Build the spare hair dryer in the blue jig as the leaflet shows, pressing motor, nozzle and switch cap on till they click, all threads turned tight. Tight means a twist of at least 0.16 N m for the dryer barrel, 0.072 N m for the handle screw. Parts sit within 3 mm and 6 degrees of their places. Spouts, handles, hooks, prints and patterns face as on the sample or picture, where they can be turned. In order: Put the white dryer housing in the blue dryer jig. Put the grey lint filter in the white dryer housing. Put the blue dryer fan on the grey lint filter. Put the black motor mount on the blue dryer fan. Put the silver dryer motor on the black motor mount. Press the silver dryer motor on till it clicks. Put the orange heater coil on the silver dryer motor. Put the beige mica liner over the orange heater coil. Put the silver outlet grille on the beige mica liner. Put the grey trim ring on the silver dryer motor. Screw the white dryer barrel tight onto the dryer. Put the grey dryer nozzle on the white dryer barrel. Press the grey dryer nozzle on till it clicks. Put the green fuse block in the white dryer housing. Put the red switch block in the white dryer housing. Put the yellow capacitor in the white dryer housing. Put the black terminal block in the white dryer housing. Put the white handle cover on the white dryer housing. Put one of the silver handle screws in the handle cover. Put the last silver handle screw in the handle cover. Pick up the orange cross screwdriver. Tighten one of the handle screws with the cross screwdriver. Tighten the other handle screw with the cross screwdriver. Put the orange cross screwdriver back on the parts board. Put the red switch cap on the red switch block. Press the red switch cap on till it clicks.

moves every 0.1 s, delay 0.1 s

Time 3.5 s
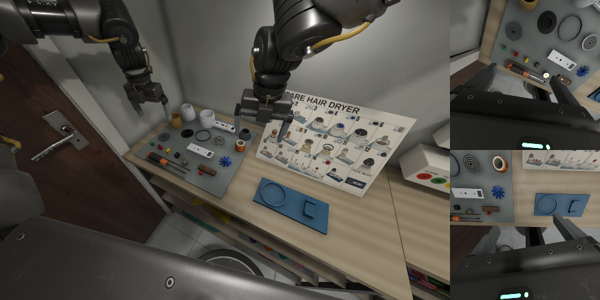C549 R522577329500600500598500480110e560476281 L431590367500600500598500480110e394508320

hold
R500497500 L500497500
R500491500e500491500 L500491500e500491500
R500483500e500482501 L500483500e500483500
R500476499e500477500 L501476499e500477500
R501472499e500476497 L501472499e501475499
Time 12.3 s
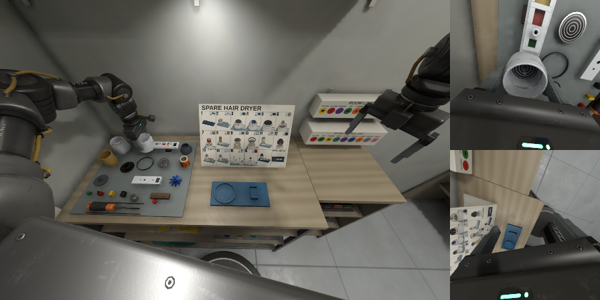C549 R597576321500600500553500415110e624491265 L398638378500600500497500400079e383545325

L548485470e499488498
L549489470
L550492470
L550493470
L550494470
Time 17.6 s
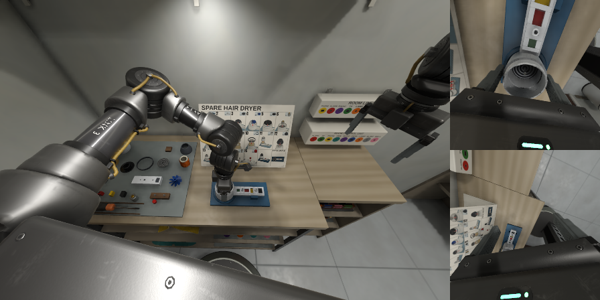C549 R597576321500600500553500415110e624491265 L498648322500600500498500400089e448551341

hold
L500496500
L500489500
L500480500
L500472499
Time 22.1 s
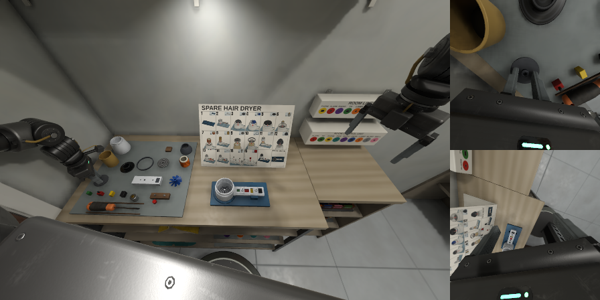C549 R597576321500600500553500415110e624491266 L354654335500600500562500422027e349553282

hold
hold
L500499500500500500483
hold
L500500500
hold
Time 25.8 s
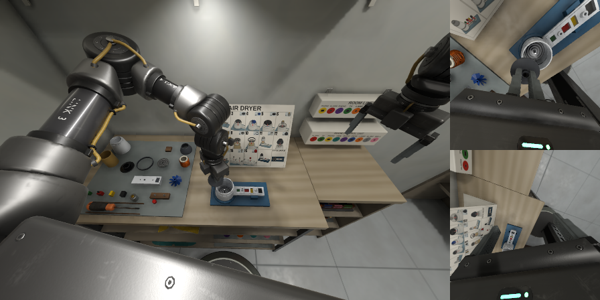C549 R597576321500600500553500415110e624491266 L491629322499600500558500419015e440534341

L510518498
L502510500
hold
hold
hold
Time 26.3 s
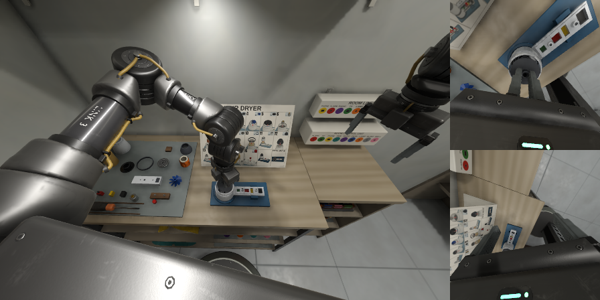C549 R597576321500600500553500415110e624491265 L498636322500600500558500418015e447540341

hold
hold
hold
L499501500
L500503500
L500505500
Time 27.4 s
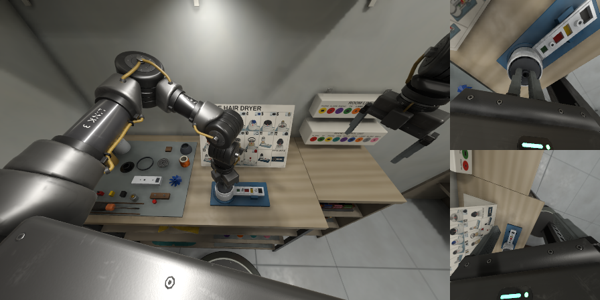C549 R597576321500600500553500415110e624491265 L498638322500600500558500418015e447542341

L500506500
L500506500
L500506500
L500506500
L500505500
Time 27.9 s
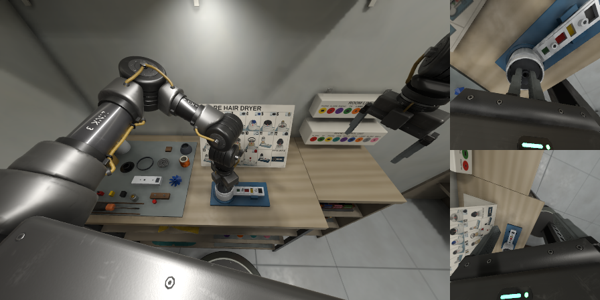C549 R597576321500600500553500415110e624491265 L498642322500600500558500418015e447545341

L500505500
L499506500
L499506499
L500506500
L500506500
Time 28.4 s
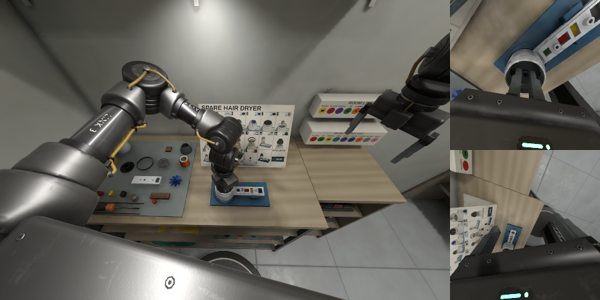C549 R597576321500600500553500415110e624491265 L498645322500600500558500418015e448547341

L500506500
L500506500
L500506500
L500505499
L500505499
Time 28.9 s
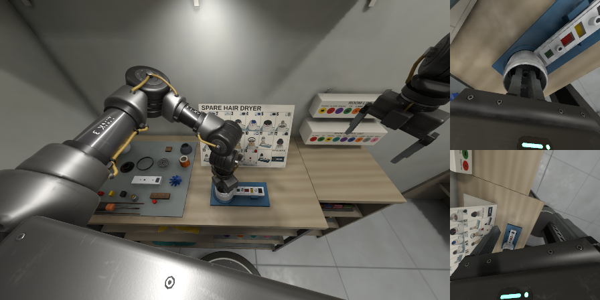C549 R597576321500600500553500415110e624491265 L498648322500600500558500418015e448550341

L500506500
L500506500
L500506500
L500506500
L500506500
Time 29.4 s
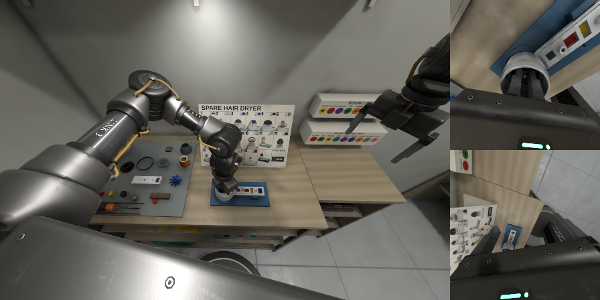C549 R597576321500600500553500415110e624491265 L498651322500600500558500418015e448553341

L500505500
hold
L500500500
hold
hold
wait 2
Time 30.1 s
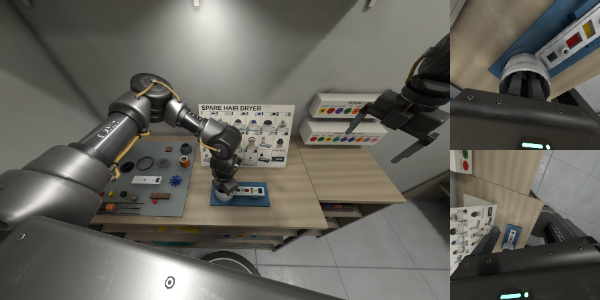C549 R597576321500600500553500415110e624491266 L498653322500600500558500418015e448554341

hold
L500500500500500500510
L499500500500500500506
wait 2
L500499500
L500493500
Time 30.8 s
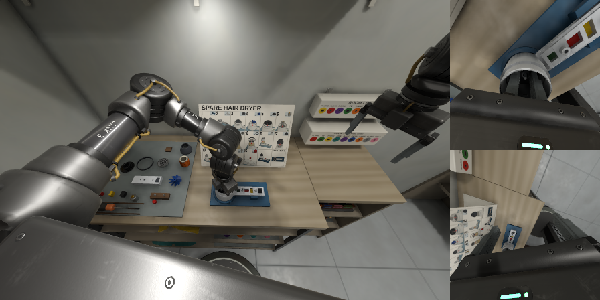C549 R597576321500600500553500415110e624491265 L498653322500600500558500418021e448554341

L500485500
L500476500
L500471500
L500469500
L498470500
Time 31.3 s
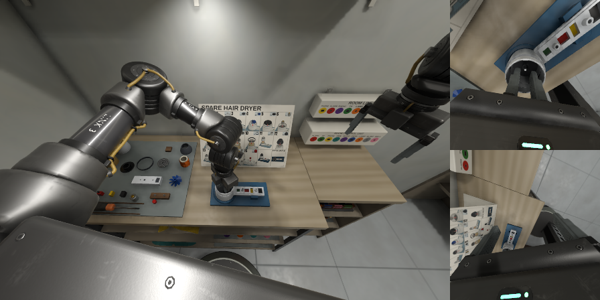C549 R597576321500600500553500415110e624491265 L498642322500600500558500418021e447547341

L488474502
L476478505
L463484508e462483499
L454490510500500500506
L449499511
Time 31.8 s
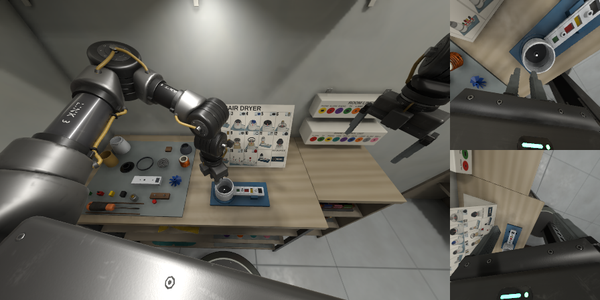C549 R597576321500600500553500415110e624491265 L486630324500600500558500418021e436537341

L450507512
L450512513
L450514514e449509488
L451516513
L453518513
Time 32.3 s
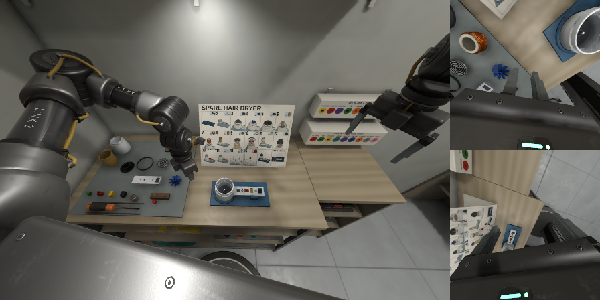C549 R597576321500600500553500415110e624491265 L460635330500600500558500418027e408539337

L456522512
L463525511
L476523507
L489518504
L497509501
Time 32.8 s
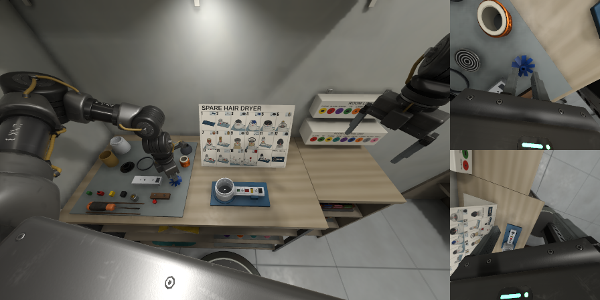C549 R597576321500600500553500415110e625491265 L442647335500600500558500418027e389548329

L500503500
hold
hold
L499504500
L499508500
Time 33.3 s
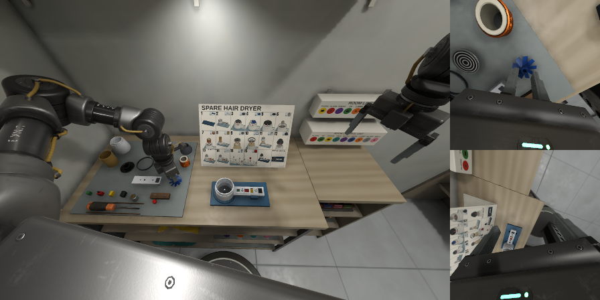C549 R597576321500600500553500415110e624491266 L441648335500600500558500418027e389549329

L499511499e502503502
L499511499e502504501
L500507500
L500504500
hold
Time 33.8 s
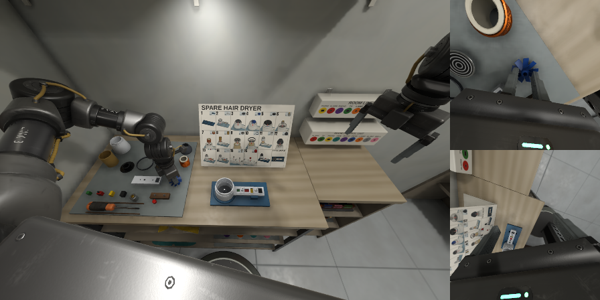C549 R597576321500600500553500415110e624491265 L441653335500600500558500418027e389551329

hold
L500500500500500500483
hold
hold
hold
hold
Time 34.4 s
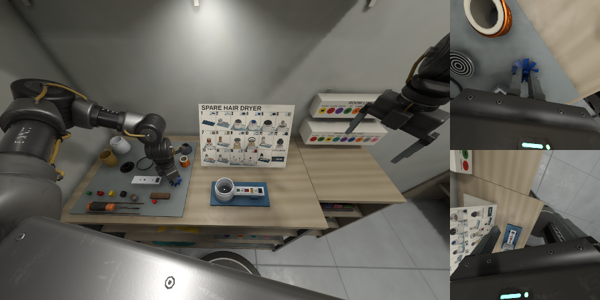C549 R597576321500600500553500415110e624491265 L441653335500600500558500418014e389552329

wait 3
L501493500
L504484499
L514475496
L527470494
L538471491
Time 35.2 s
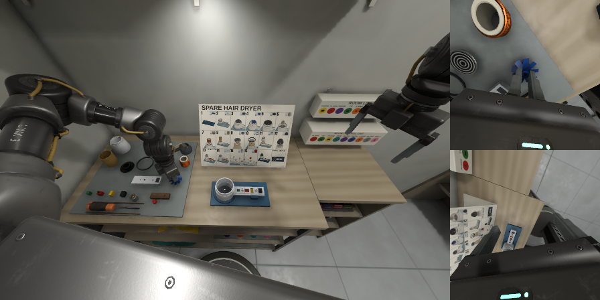C549 R597576321500600500553500415110e625491265 L443647335501600500558500419014e390548330

L545473490e543480517
L547476489499501500500e549480515
L548477488
L548478487500501500500
L548479487500501500500
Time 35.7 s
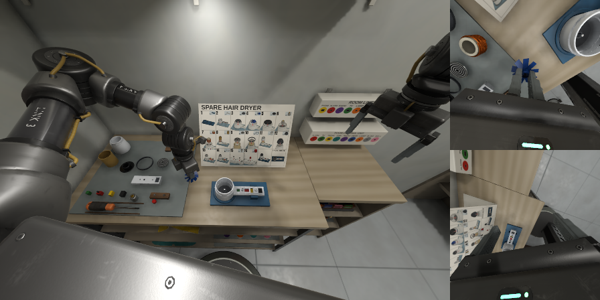C549 R597576321500600500553500415110e624491265 L466633330500600500557500418014e412538338

L550486487
L551494487500501500500
L546505488e550503502
L538513489500501499500e542509500
L524517493
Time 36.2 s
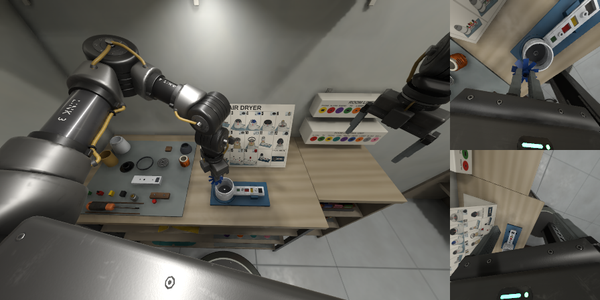C549 R597576321500600500553500415110e624491265 L491628323499600500556500417014e439535341

L510516497
L502510500
hold
hold
hold
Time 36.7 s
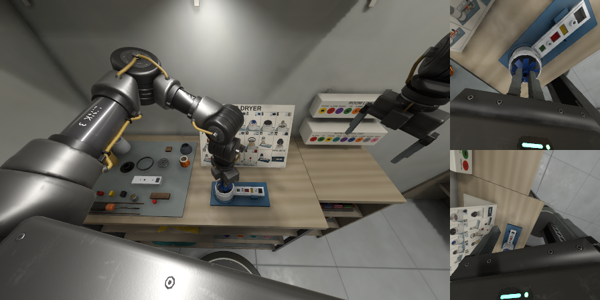C549 R597576321500600500553500415110e624491265 L498635322500600500555500417014e447540341

hold
hold
hold
L499505499
L500512499
L500518499
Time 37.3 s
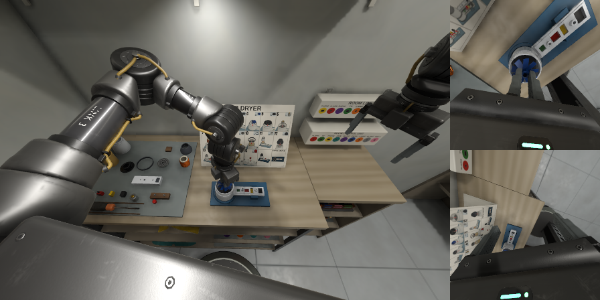C549 R597576321500600500553500415110e624491265 L498635322500600500556500417014e446540341

L500521500
L500521500
L500518501
L500513500
L500508500
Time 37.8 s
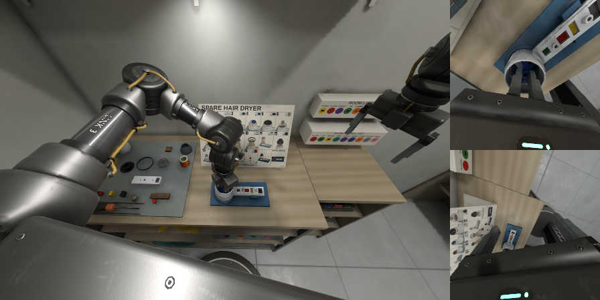C549 R597576321500600500553500415110e624491265 L498645322500600500556500417014e447549341

L500504499
L500502500
L500501500
hold
hold
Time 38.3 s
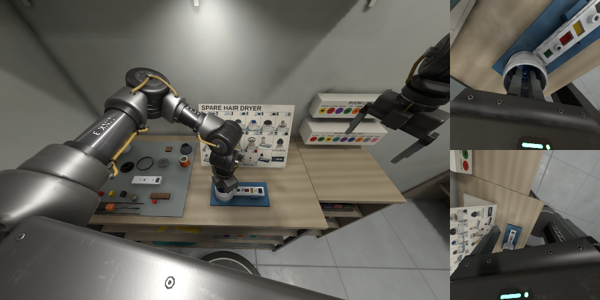C549 R597576321500600500553500415110e624491265 L498648322500600500555500417014e448551341

hold
L500500500500500500510
L500500500500500500507
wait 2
L500495500
L500487500
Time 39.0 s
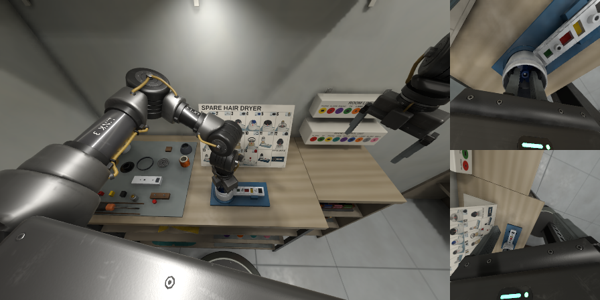C549 R597576321500600500553500415110e624491265 L498648322500600500555500417021e448551341

L500478500e498481500
L499471499e498473499
L493468502
L483469505
L470475509
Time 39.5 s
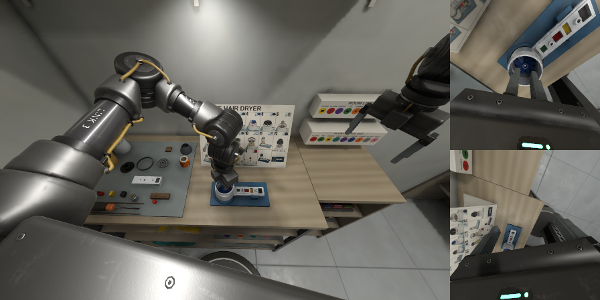C549 R597576321500600500553500415110e624491266 L497636322500600500555500417021e445541341

L456481513
L448489515500500500525
L444495516
L444500515e440499489
L444503515e442500485
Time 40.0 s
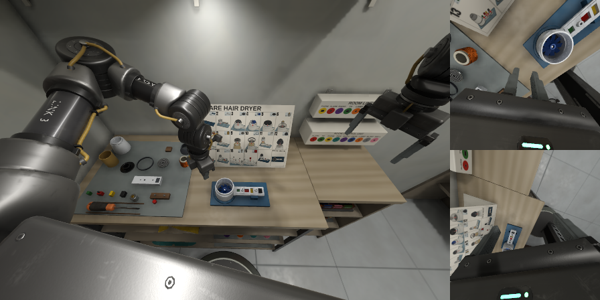C549 R597576321500600500553500415110e625491266 L475628328501600500555500417032e420535339

L444505515
L445506516
L444506516
L444506515
L444506515500500501500e456505472
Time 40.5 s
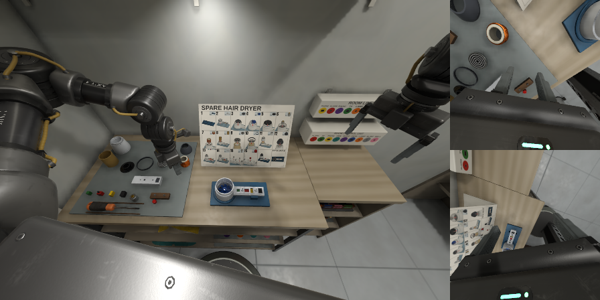C549 R597576321500600500553500415110e624491265 L445630336501600500555500417046e390537328

L445506515e461504472
L446506515e465505472
L445507515e468507472
L444508515e472508473
L445508515e478507477
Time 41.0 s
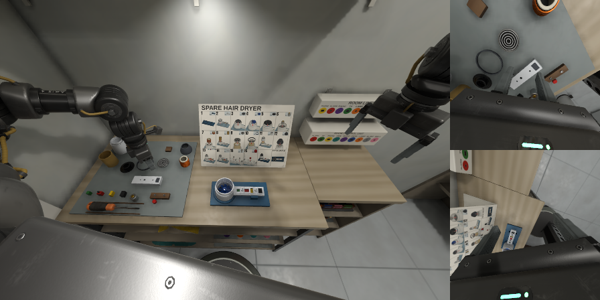C549 R597576321500600500553500415110e624491266 L416633343500600500555499417046e369540313

L445510515e482507480
L446512515
L449516514
L453521513
L463524510
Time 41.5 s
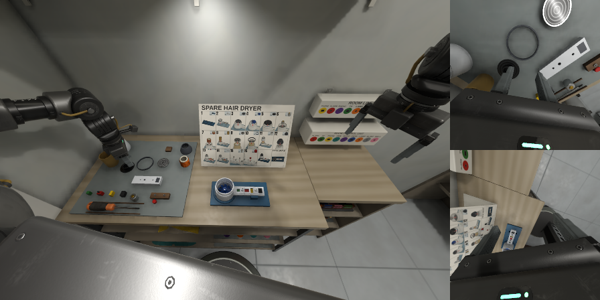C549 R597576321500600500553500415110e624491266 L388639351501600500555499417046e360544303

L479522506
L492515503
L499506502
hold
L501500500
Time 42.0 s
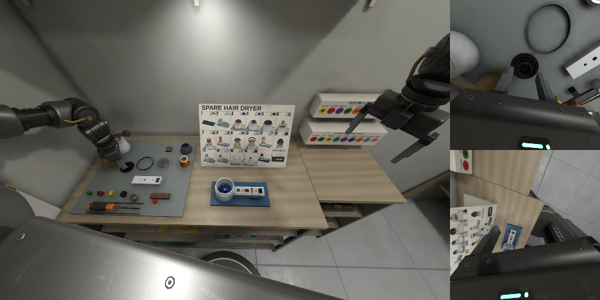C549 R597576321500600500553500415110e624491265 L377648353500600500555500417046e360549303

hold
hold
L500504500
L500509500
L500512500
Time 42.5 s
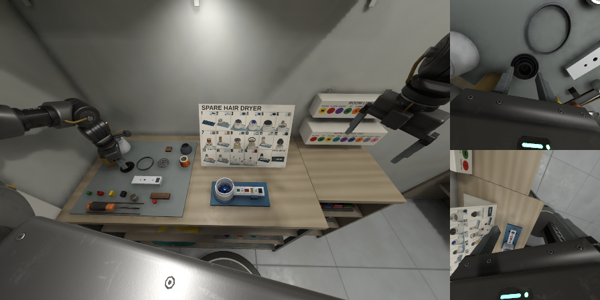C549 R597576321500600500553500415110e624491265 L377649353500600500555500417046e361549303

L500512500
L501508500
L501504500
L500501500
hold
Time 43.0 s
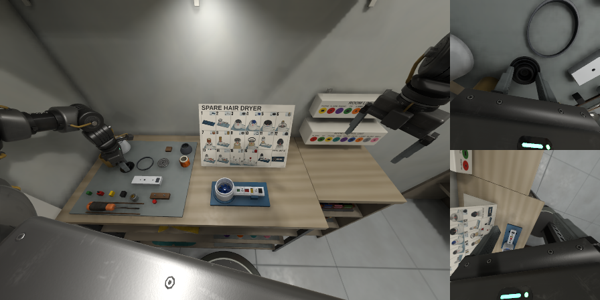C549 R597576321500600500553500415110e624491265 L377654353500600500555500417046e362551304

hold
L500500500500500500483
hold
hold
hold
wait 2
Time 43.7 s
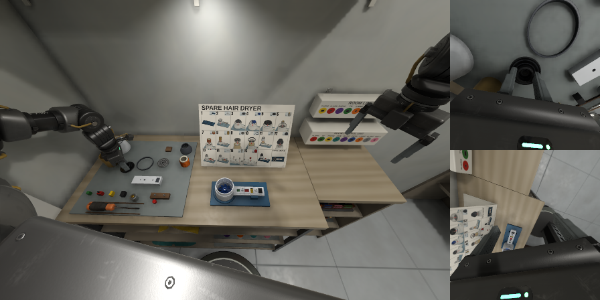C549 R597576321500600500553500415110e624491265 L377654353500600500555500417034e362551304

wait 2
L501492499
L505483498
L516474495
L529470492
L542471489
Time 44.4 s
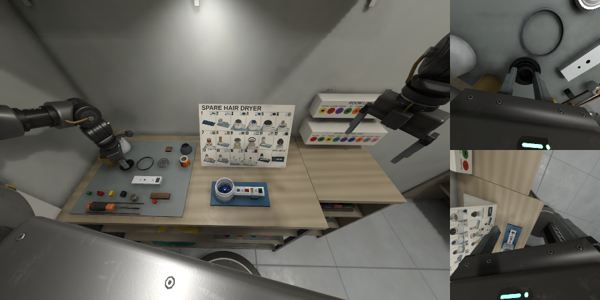C549 R597576321500600500553500415110e625491265 L381646352500600500555500417034e361549303

L550477487
L553482486
L555486485
L555488485
L555490485e526491526
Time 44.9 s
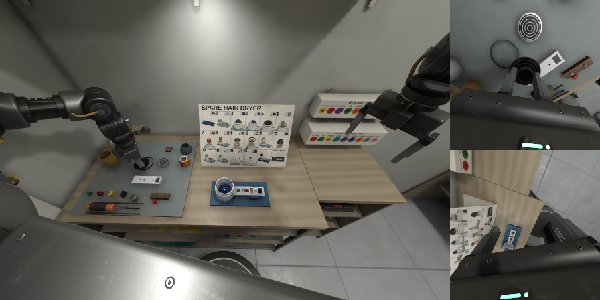C549 R597576321500600500553500415110e624491265 L407636346499600500555501417034e364545308

L557490485500501499500e531490528
L556491485e533490528
L556491484e539486529
L555492484e544483529
L555491484499501500500e549485528
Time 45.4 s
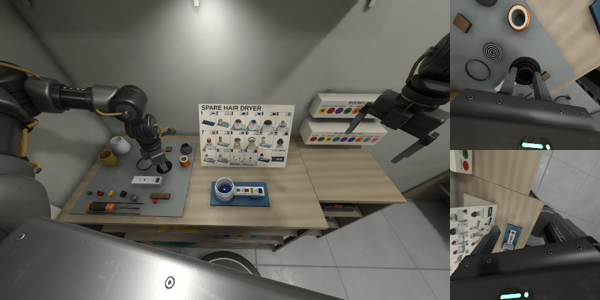C549 R597576321500600500553500415110e624491265 L437631338500600501555501416034e380539322

L555491485e551489525
L555492485e553493523
L555493484e556492519
L555494484
L555495484
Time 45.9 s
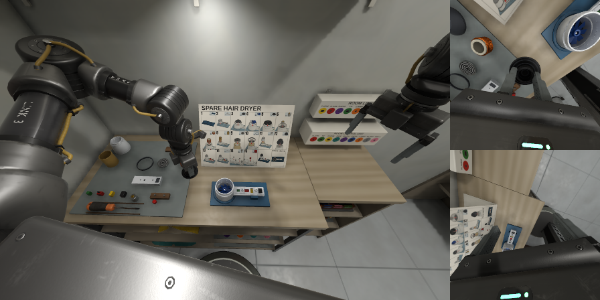C549 R597576321500600500553500415110e624491265 L466627330499600500554500416034e408533336

L555499484
L553504484
L548512486
L541518488
L525520493e530514500
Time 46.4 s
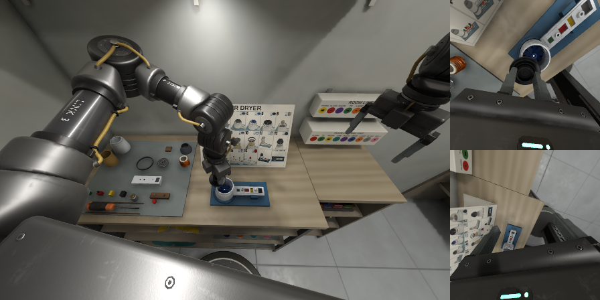C549 R597576321500600500553500415110e624491265 L493629323499600500554500416034e438534341

L511518497
L502511499
hold
hold
hold
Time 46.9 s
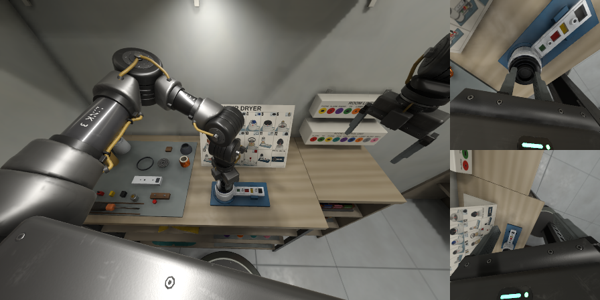C549 R597576321500600500553500415110e625491265 L498636322500600500554500416034e447540341

hold
hold
hold
hold
L500502500
L500504500
